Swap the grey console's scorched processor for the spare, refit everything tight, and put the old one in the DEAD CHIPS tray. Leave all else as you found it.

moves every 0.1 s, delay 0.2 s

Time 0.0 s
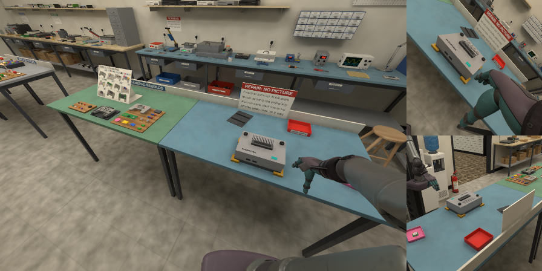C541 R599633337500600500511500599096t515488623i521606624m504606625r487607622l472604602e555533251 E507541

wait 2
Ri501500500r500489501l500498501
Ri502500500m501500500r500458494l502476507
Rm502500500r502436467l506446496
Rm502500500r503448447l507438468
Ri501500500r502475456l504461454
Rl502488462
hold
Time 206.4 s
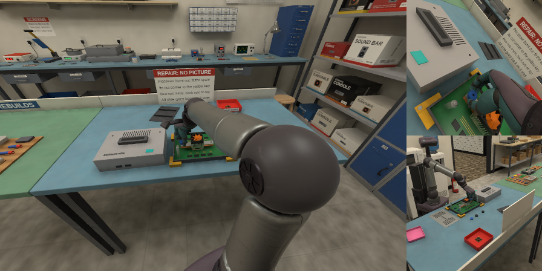C537 R476608380501600499458501591017t515531624i524563625m507563625r490543556l478542551e523534277 E476537

R499501500501553500500
R499501501501555500500t504516495i498491497m499492497
R500500501502545500500t502506499i499497499m500497499
R500500501501529500500t500499500i500501500m500501500
Rt500497500i501503500m501503500
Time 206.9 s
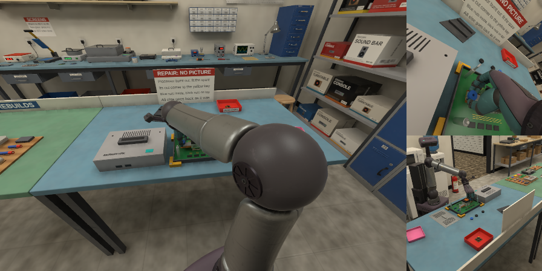C537 R476608380500600499530501595018t515530624i523563625m507563625r490543556l478542551e520534283 E476537

R501501500m500503500
Ri500502500
Ri499500500
Ri500499500
hold
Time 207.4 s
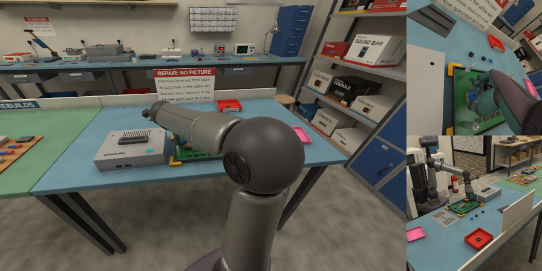C537 R476608380500600500541500591024t514527624i524565625m507566625r490543556l478542551e519535285 E476537

Rt501501500
hold
R501499499500499500500
R501499499500486500500
R501499500501472500500t501501499
R499499506501477500500
R497498512501493500500
R495499516501507500500
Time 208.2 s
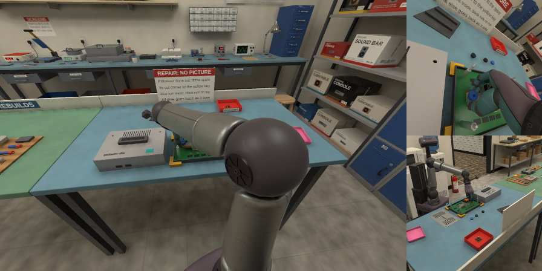C537 R476609380500600500526500596023t515528624i524565625m507566625r490543556l478542551e521534282 E476537

R496499518501512500500
R500499518500507500500t501507499
R505499518500500500500t500509499
R510499515500490500500t499510499
R514499510500483500500t497509499
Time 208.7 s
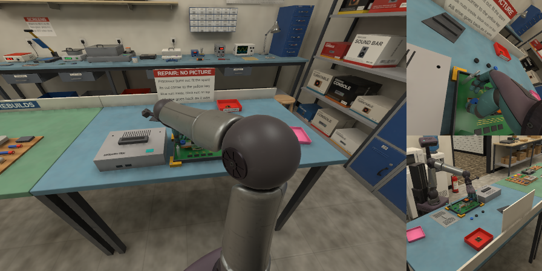C537 R474608386500600500529500596028t517522624i524565625m507566625r490543556l478542551e519535289 E476537

R516499503500478500500t496507499
R516500496500476500500t495503499
R513500491501479500500t494499500
R509500487501484500500t496496500
R504499489501490500500t498495501
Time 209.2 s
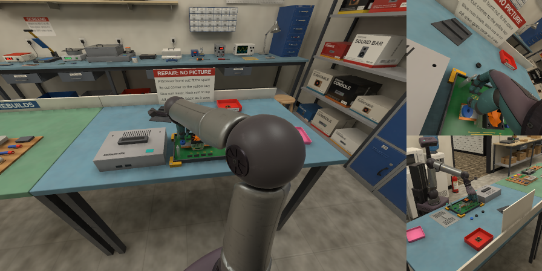C537 R478608388500600500506500600016t515535623i524565625m507566625r490543556l478542551e522535285 E476537

Rt499494501
R501500496t500495501
Rt501495501
Rt502495501
Rt503496501
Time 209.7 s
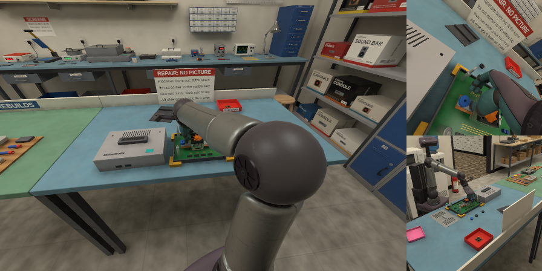C537 R480608385500600501494499600021t512530623i524565625m507566625r490543556l478542551e522534281 E476537

hold
R498499495500503500500t504497501
R496499490500506500500t504497501
R492499488500512500500
R488499490500518501500t505497500
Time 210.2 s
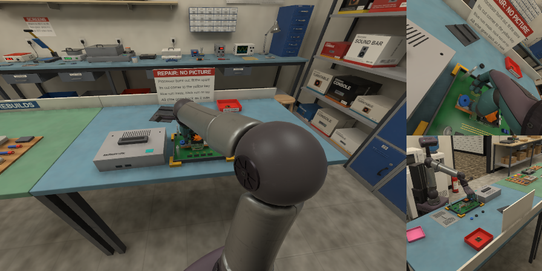C537 R480608385500600500495500600023t512528624i524565625m507566625r490543556l478542551e522534280 E476537

R486500496500523501500t506498500
R486499502500525501500t508501500
R489499509501522500500t509504500
R493499513501517500500t507508499
R499500516500508500500t504510499
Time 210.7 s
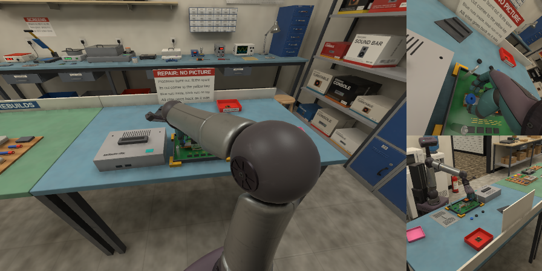C537 R475608383500600500520500598031t514520625i524565625m507566625r490543556l478542551e520535285 E476537

R504499517500500500500t501510499
R509500513500490500500t499507499
R512499509500483500500t498505499
R514499502500478500500t496500500r500499501l500500501
R514499497500476500500t495497500
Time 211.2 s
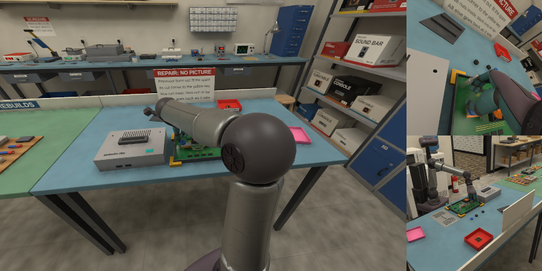C537 R475608388500600500525500597020t520531624i524565625m507566625r490543556l478542551e520535288 E476537

R512499491501479500500t494495501r500500501
R509500486501484500500t493493501
R503500483501492500500t494491501
R497501482500500500500t496489502
R492501484499510500500t499490502
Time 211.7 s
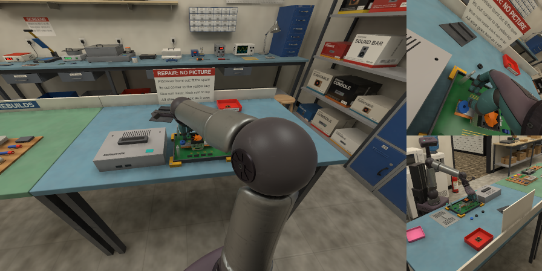C537 R480608387500600501498499600017t514533623i524565625m507566625r490543557l478542552e522534282 E476537

R488500488499517500500t501491502
R487499495500522500500t504495501
R487499502501524500500t505498500
R489499508501521500500t507501500
R492499512501517500500t508505500
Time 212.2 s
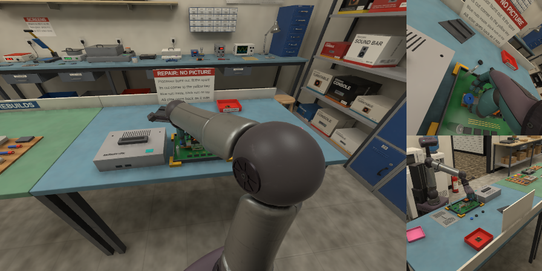C537 R477608383500600500514500599031t509520625i524565625m507566625r490543557l478542552e521534283 E476537

R497499515501508500500t507509500
R503499517500500500500t505511499
R509499514500490500500t502512498
R513499510500483500500t500511498
R515499503500478500500t497509498
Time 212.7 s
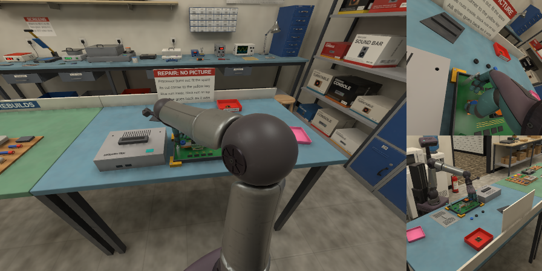C537 R474608387501600500528500596029t519521625i524565625m507566625r490543557l478542552e519535289 E476537

R515499497500477500500t495506499
R512500491500479500500t494501500
R508500486501484500500t494498501
R502500484501492501500t496496501
R498500483500501500500t497493501
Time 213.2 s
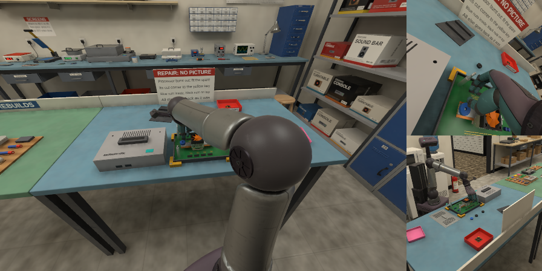C537 R479608388501600500501500600016t516535622i524565625m507566625r490543557l478542552e522534283 E476537

R493501485500510500500t499491502
R489500489499517500500t501489502
R486500494500522501500t504489502
R486499501500524501500t507491502
R487499507501522500500t510496502
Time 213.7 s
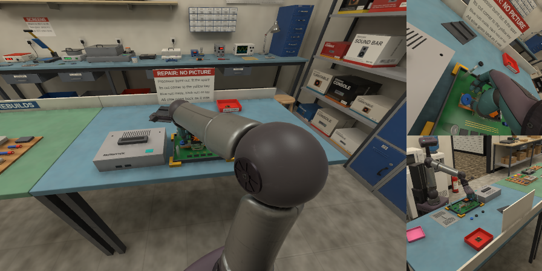C537 R478608383501600500507500600022t507529623i524565625m507566625r490543557l478542552e522534281 E476537

R491500513501517500500t511502501
R498499516501509500500t509506500
R504499517501500500500t506509499
R509499514500490500500t502509499
R512499509500483500500t499508499
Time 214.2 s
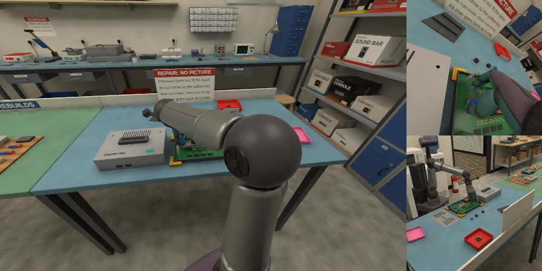C537 R474608386500600500530500596030t519520625i524565625m507566625r490543557l478542552e519535289 E476537

R514499503500478500500t497506499
R514499496500476500500t495504499
R512500491501479500500t493501499
R509500486501483500500t492498500
R505500488t493495501
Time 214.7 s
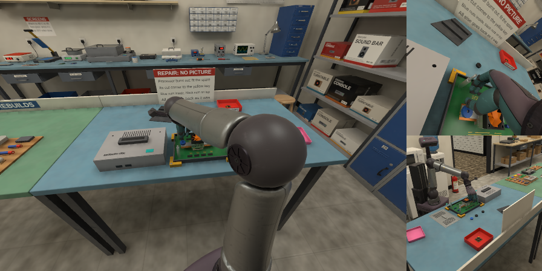C537 R478608389500600500506500600017t521533623i524565625m507566625r490543557l478542552e522535285 E476537

R503500491t495492501
Rt497491502
R500500498500499500500t499493501
Rt501497501i500501500l500499500
Rt502498501
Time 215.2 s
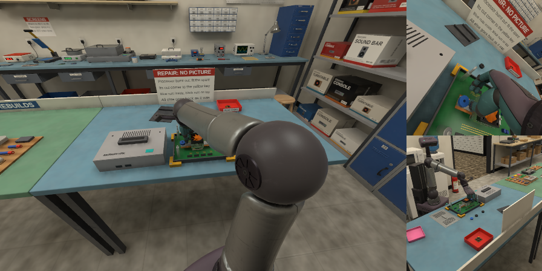C537 R480608385500600501495499600023t512528623i524565625m507566625r490543557l478542552e523534281 E476537

Rt503499501
R498499495500503500500t503499501l501500500
R496499490500506500500t504499500
R492500488500512500500
R489500490500518501500
R486499495500522501500t506498501
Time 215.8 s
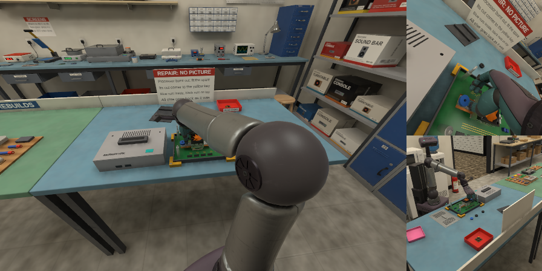C537 R479608384500600501498499600024t512527624i524566625m507566625r490543557l478541552e523534280 E476537

R485499502500524500500t508500501e495504523
R488499509501522500500t510503500
R492500514501517500500t510507500
R498499517501509500500t508510499
R504499516500500500500t503510499
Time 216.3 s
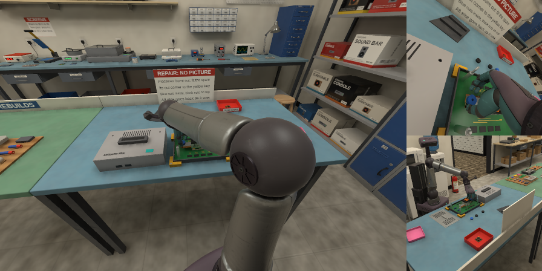C537 R475608384500600500525500597033t515518625i524566625m507566625r490543557l478541552e521535287 E476537

R509499513500490500500t499506499
R512499508500482500500t495500500r500500502l500499503
R513500502500478500500t495497500m500501500r500497504
R513499496500476500500t495496500i500501500r500497504
R513500491500479500500t494495501r500498503l500500502
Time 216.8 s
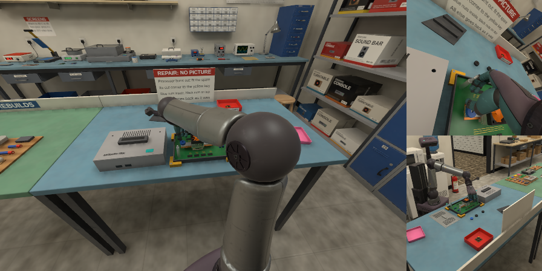C537 R476608389500600500519500598021t520530624i524566625m507566625r490543558l478541553e522535288 E476537

R511500486500484500500t491493501r500500502
R506501483500492500500t490489502r500500502l500500502
R498501482500501500500t494488502
R492500485500510500500t498490501r500500502
R489500489500517500500t501493501
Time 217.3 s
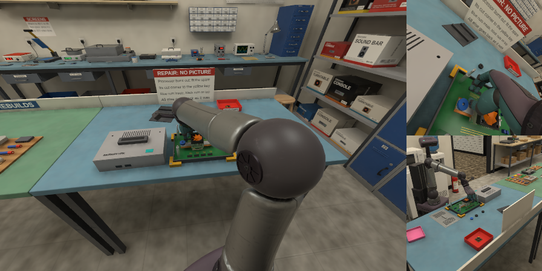C537 R479608385500600500497500600025t510527624i524567625m507567625r490540563l478540557e523534281 E476537

R488499496500522500500t503497500l501499501
R488499502501524500500t504501500
R491499508501522500500t504503500
R493499513501517500500t505506500
R499500516500508500500t505508500
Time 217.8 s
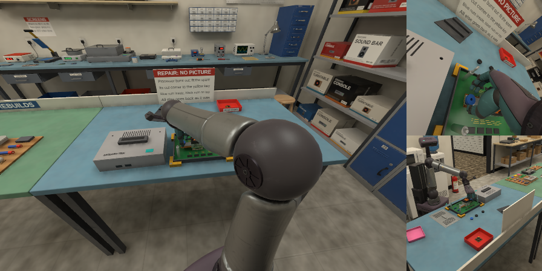C537 R475608383500600500520500598035t510517625i524567625m507567625r490540564l479539558e522535285 E476537

R504499517500499500500t505511499
R510500514500490500500t502511499
R514499510500482500500t500511498
R515500503500478500500t497507499
R516500497500476500500t495504499
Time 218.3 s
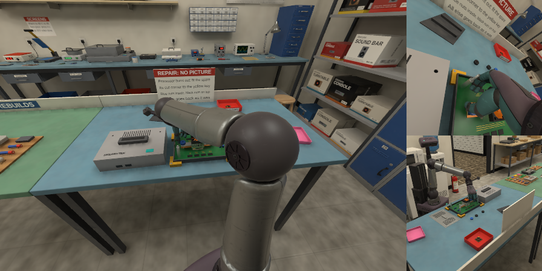C537 R475608388500600500525500597026t519526625i524567625m507567625r490540564l479539558e521536290 E476537

R512499491500479500500t495500500
R509500486501483500500t495497500
R503499484501492500500t496495501
R498500482500500500500t498492501
R492500481500510500500t500490502
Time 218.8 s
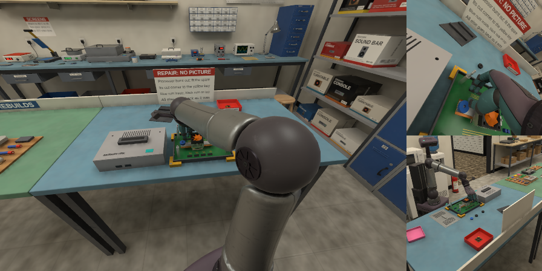C537 R479608387500600500498500600017t514535622i524567625m507567625r490540564l479539558e524534282 E476537

R489500481500515500500t502490502
R489499484500501500500t504487503
R490500487499481500500t507483504
R493500492499464500500t511481504
R498499498500456500500t508491502
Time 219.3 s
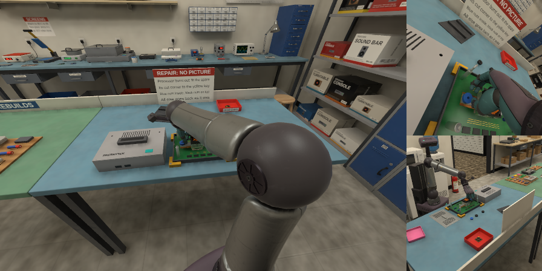C537 R477608380500600500501500600025t510527624i524567625m507567625r490540564l479539558e523534279 E476537

R502498501501454501500t501502500i500500501l500500501e510500502
R502498501501452501500t498507499r500500501
R502498501501449501500
R501498501501445501500r500500501l500500501
R501499501501442501500r500500501
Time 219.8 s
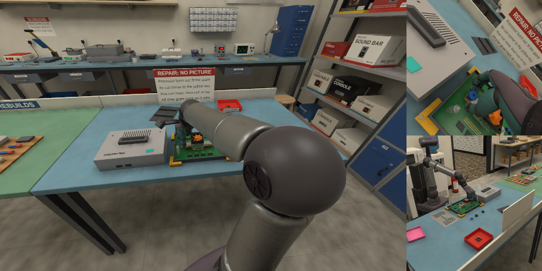C537 R476608380501600499449501586029t516524625i524567626m507567625r490540565l478539558e527534280 E476537

R501499501501447502500t500505500i500494500m499496501
R501499500500461501500
R501499500500477501500i500493499m500495500
R501499499500491500500t500499500i499498500m500494500
Rm500494500
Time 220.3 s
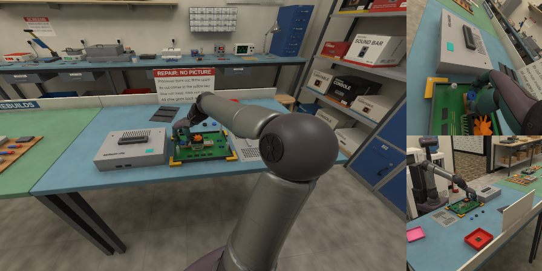C537 R476608380500600500407500536021t515528625i524564626m506564626r490540566l478539559e536538294 E476537

Rt500504499i499496499m500499499
Rt501513497i499492497m500496497r500500498l501500499
Rt501520494i499488496m500492495r500500497l501500497
Rt502522493i498487495m499490495
Rr500500497
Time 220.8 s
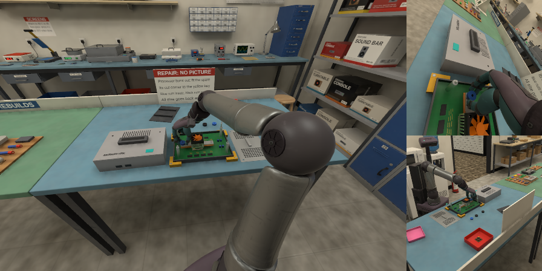C537 R476608380500600500405500532017t515530624i524563626m506562625r490540565l479539558e536538295 E476537

Ri497486496m499490496r500500497l501500498
R501499499500511500500t502517495i498488497m500491497l501501498
R500499499500532500500t502515496i498489497m500493498r500500497l500500498
R501499499500550500500t502514496l500500498
R501499499501558500500t504515496m500492497r500501497l500500498
R501500499501557500500t507518495m500491496l500501498
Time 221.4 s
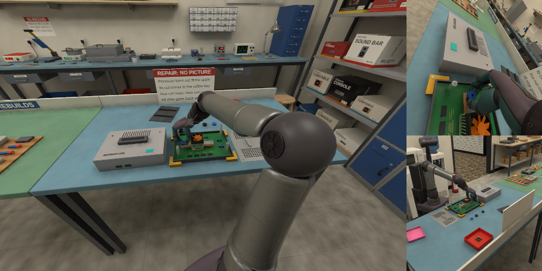C537 R476608380500600499412500547017t513530624i524562626m506562625r490540560l479540554e532536288 E476537

R501499500501549501500t509520494i498489496m500489495r500501498l500501498
R501499500500493500500t510521493m499488495r499501498
Rt511521493m499487494l500501499
Rr499501499
hold
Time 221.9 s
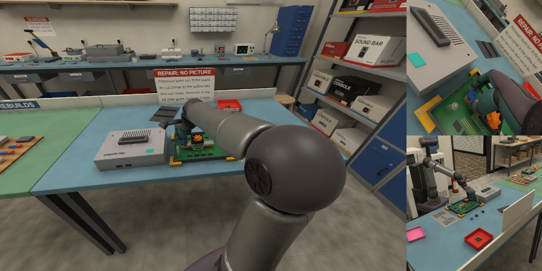C537 R476608380501600499450501586016t512530624i524560625m507564626r490541557l479541552e526534280 E476537

hold
Rt502516495i498491497m499491497r500501500
Rt500506499i499497499m500497499
R501498500t499499500i500501500m500501500r500499500
Rt500497500i500503500m500504500r500499500
